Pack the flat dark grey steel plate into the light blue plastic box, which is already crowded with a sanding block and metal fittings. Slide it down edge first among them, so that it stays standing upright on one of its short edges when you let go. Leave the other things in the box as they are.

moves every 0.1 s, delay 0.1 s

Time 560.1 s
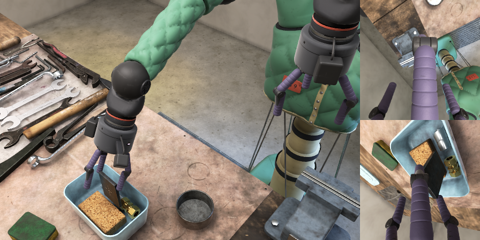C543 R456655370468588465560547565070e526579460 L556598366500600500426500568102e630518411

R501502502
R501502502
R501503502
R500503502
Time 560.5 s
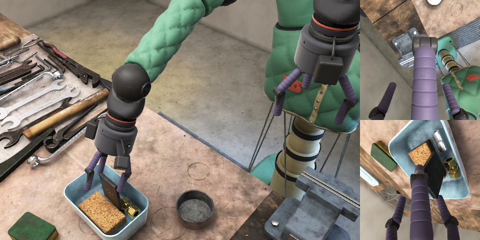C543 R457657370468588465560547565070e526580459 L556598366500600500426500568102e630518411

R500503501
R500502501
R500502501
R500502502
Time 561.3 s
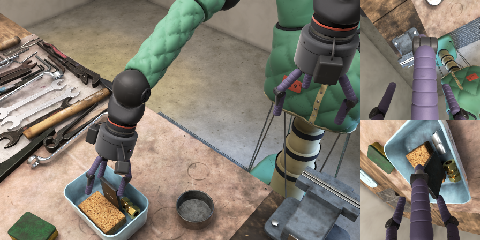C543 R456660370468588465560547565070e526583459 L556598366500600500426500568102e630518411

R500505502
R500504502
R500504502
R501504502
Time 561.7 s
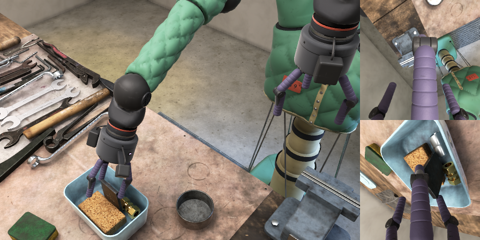C543 R456663370468588465560547565070e526584459 L556598366500600500426500568102e630518411

R501505502
R501507502
R500499502
hold
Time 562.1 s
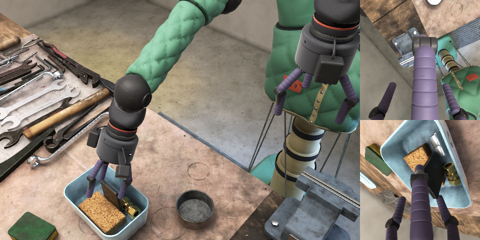C543 R456663370468588466560547565070e526585458 L556597367500600500426500568102e630518411

hold
hold
R501499502
hold
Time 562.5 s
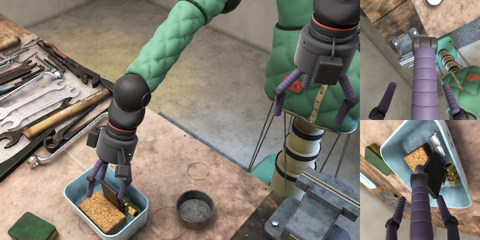C543 R456663370468588465560547565070e526585459 L556598366500600500426500568102e630518411

hold
hold
hold
hold
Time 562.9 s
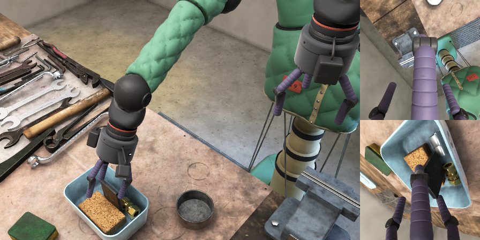C543 R456663370468588465560547565070e526585459 L556598366500600500426500568102e630518411

hold
hold
R501499502500500499515
hold
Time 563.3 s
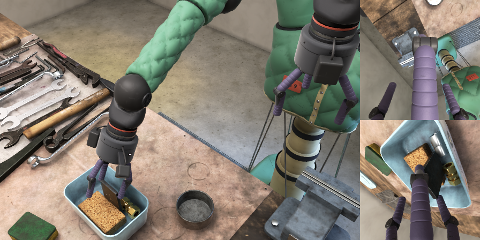C543 R456663370468588465560547565070e526585459 L556598366500600500426500568102e630518411

hold
hold
hold
hold
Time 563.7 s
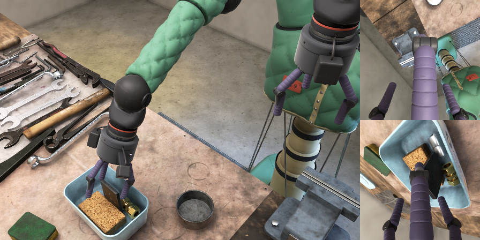C543 R457663370469588466560547565085e526585459 L556598366500600500426500568102e630518411

hold
hold
R501494503
R503488505
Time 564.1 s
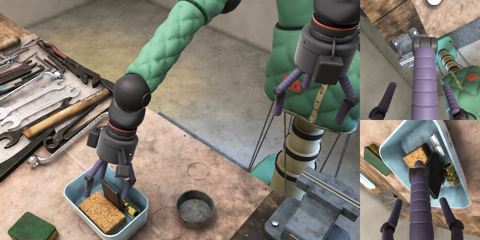C543 R457663370469588466560547565085e526584459 L556598366500600500426500568102e630518411

R507478509500500500503
R510466513500500500503
R513456516501500499508
R514448517503500497500
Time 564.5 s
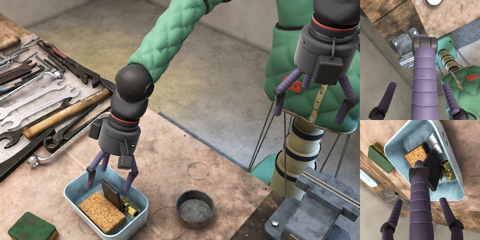C543 R460652373469589466560546565085e527575462 L556598366500600500426500568102e630518411

R514444517504500496515
R513442516505500495500
R512447514505500495500
R509457512504500496500
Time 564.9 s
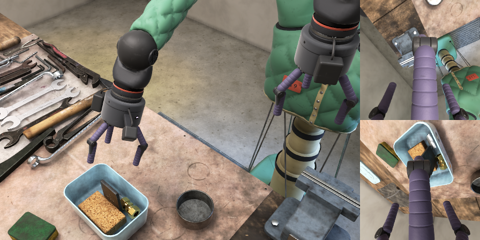C543 R463637377472591469562541567100e529562466 L556598366500600500426500568102e630518410

R507471509503500497500
R503483506502500498500
hold
hold
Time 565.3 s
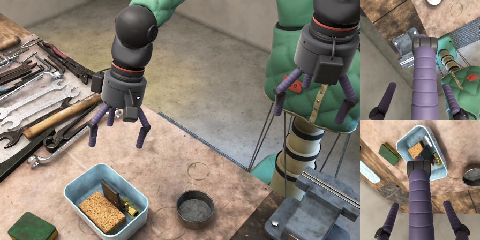C543 R465630379475593472563538568100e529558467 L556598366500600500426500568102e630518410

hold
hold
hold
hold
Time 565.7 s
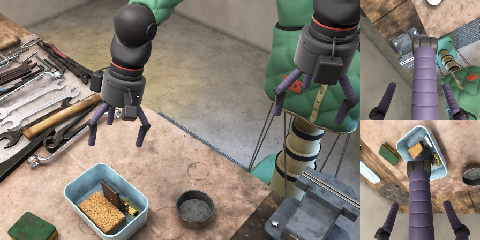C543 R465630379475593472563538568100e529558467 L556598366500600500426500568102e630518411

hold
hold
hold
hold
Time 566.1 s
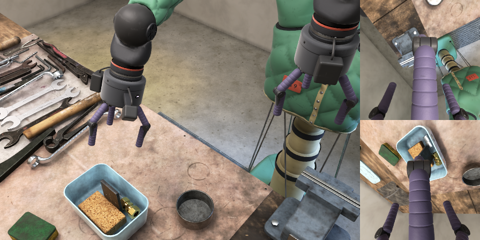C543 R465630379475593472563538568100e529558467 L556598366500600500426500568102e630518411

hold
hold
hold
hold
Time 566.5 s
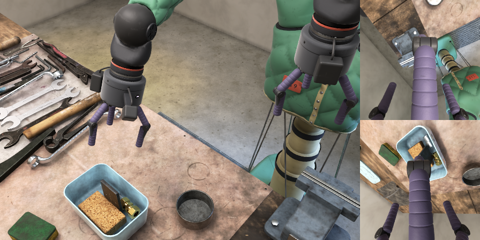C543 R465630379475593472563538568100e529558467 L556598366500600500426500568102e630518411

done
